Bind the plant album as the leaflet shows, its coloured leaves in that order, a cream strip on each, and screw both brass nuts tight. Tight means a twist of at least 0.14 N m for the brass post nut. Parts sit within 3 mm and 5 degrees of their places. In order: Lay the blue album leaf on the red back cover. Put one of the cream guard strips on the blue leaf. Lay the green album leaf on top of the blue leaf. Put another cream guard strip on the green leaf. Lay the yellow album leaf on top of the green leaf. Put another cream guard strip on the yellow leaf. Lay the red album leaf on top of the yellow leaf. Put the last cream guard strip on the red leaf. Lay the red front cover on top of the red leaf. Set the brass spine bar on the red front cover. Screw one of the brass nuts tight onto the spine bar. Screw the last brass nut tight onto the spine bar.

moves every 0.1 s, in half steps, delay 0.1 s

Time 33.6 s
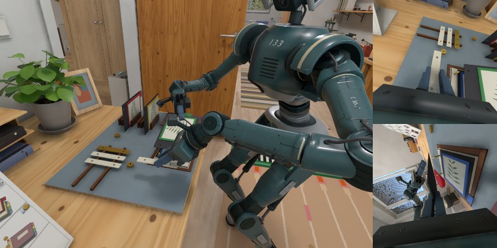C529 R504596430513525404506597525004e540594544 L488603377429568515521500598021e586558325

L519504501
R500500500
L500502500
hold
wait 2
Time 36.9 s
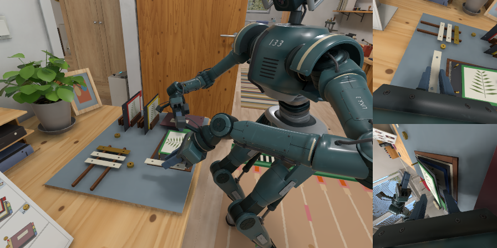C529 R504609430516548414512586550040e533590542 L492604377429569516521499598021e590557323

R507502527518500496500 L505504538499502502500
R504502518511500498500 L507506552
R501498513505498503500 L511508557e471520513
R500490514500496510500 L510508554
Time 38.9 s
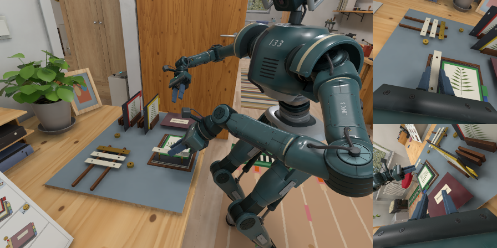C529 R496594477490553416431557544034e553561578 L495606395428568516522500598021e582564328

R468504548496488534500
R468506531497488532500e511520498
R468508514497488532500
R468510504496488534500
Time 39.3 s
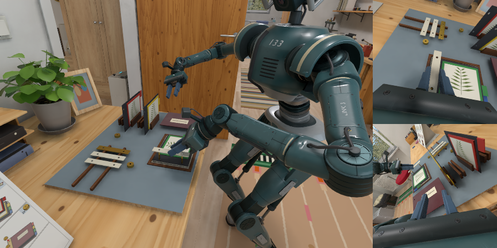C529 R489595488484547413415538536034e558559581 L495606395428568516522500598021e582564328

R467510498496488534500
R468510500497490532500
R468508500497490532500
R471508499496490529500
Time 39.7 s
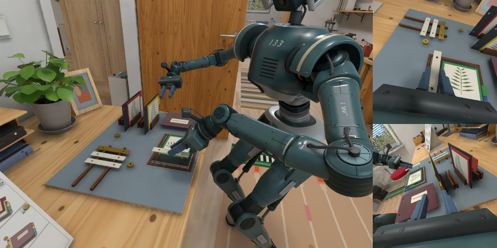C529 R482597489481540410405516527034e557569576 L495606395428568516522500598021e582564328

R478506499498492520500
R488504499500496514500
R496502499
hold
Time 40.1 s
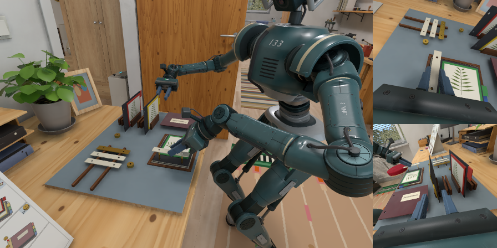C529 R477598488480534408402500521034e556576572 L495606395428568516522500598021e581564328

hold
R497502493 L500502500
R497504488 L500504500
R495508477 L500508500500502500500
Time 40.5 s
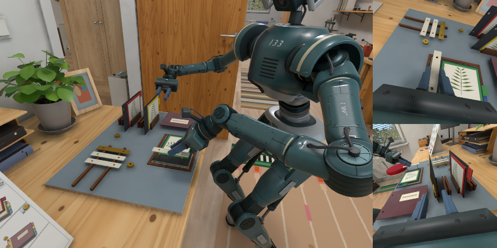C529 R477599488480534408402499521034e555576572 L495606395428568516522500598021e581564328

R494514467 L500512500
R492516463498500499500 L500516500
R492514463 L500518500
R493512465 L500522500
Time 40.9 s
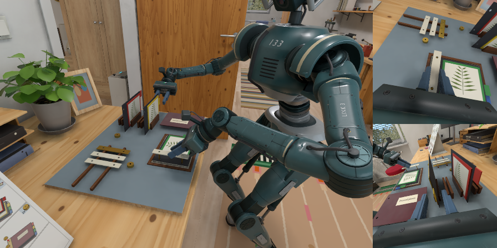C529 R475601481480534408402500521034e552580568 L495609395429568516523500597021e582565328

R493512468 L500524500
R495508477 L500518500
R498506486 L500512500
L500506500
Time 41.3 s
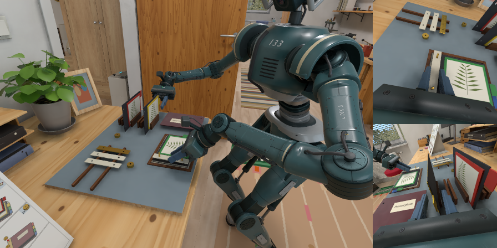C529 R474604474480534408402500521034e549583564 L495613395429568517523500597021e582567329

hold
R500500500
R500500500500500500466 L500500500500500500510
L500500500500500500508
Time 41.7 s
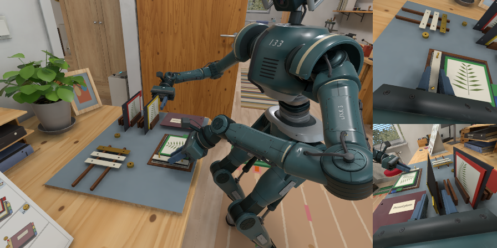C529 R474604474480534408402500521034e549583564 L495614395429568517523500597021e582568329

hold
hold
hold
hold
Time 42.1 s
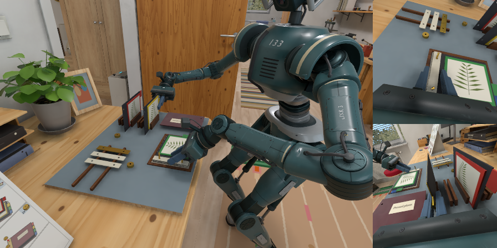C529 R474604474480534408402500521005e549583564 L495614395429568516523500597029e582568329

hold
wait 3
R500494500 L500492500
R500488500 L500482500
R498476499 L496468499
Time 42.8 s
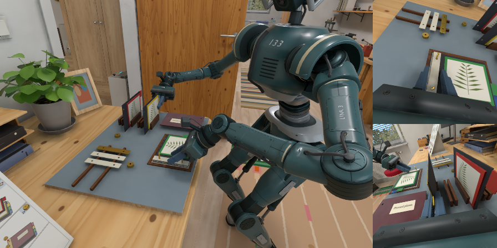C529 R474603474480534408402500521004e549583564 L495613395429568517523500597029e582568329

R498466499 L488460499
R499456502 L470466498
R499452502 L446478496e461488509
R498462499 L423490491
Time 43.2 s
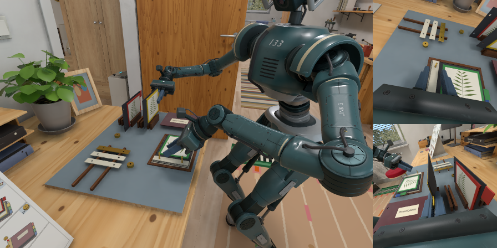C529 R474595474480534408402500521004e548580566 L490606394429568517523500597029e580565329

R500472500 L408500491
R500486500 L405504491
L404504490500498500500
L404504490
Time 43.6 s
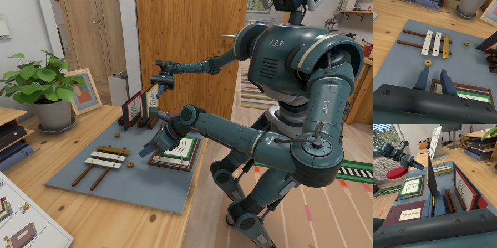C529 R474590474480534408402500521004e547578567 L470606393429568517523500597029e568565334

L404504490e441492541
L408504491
L417504490
L439504493
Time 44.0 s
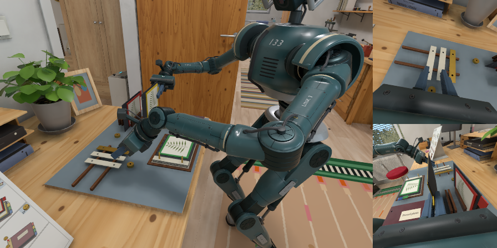C529 R474590474480534408402500521004e547577567 L449606391429569516522499598029e555564344

L462502495
L482500497
hold
hold
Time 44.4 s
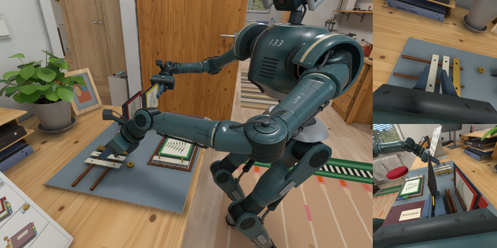C529 R474590474480534408402500521004e547577567 L441607390429568516522500598029e549563350

R505500496498500496500 L499506502
R510498490498502489500 L496512499
R517498483500502480500 L492518501
R525498476497504473500 L492522501
R527498473496504468500 L492524501
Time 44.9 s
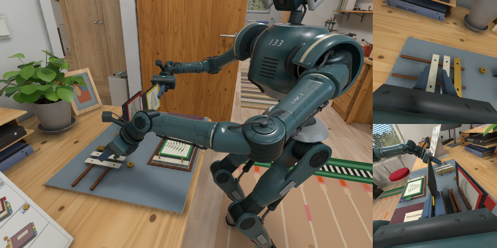C529 R476590471482535408403508522004e546577567 L440609390429568516522500598029e548564351

R531498470497504466500 L494522501
R531496470497504466500 L497520500
R531496470497506466500 L500516500500498500500
R529496469496506465500 L500512500
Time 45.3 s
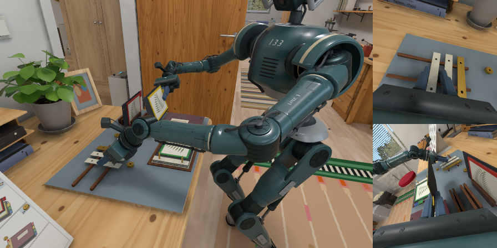C529 R482590465488537408409533525004e544575567 L439614390429568516522500598029e547566353

R529496469496504465500 L500506500
R529496469496504468500 L500502500
R531496470496504468500 L500500500500500500471
R529498469496504465500
